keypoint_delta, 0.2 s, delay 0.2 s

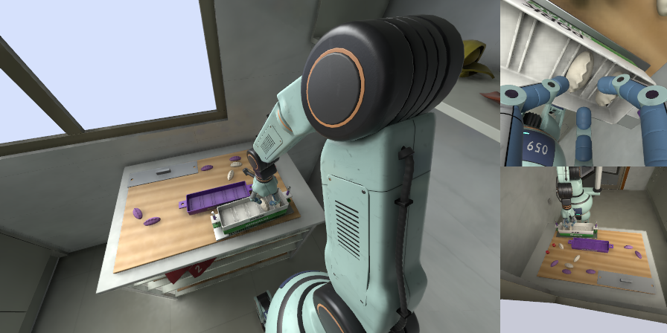R 64 615 356, 11 99 0, 93 -10 35, 36, tips 0 -26 146, 22 13 146, -23 13 146. Base. Camera 1552, 0 76 65, 100 0 0

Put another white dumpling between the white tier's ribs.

R491488520495501493500501507t500497500i503502500m498501500 B500500500
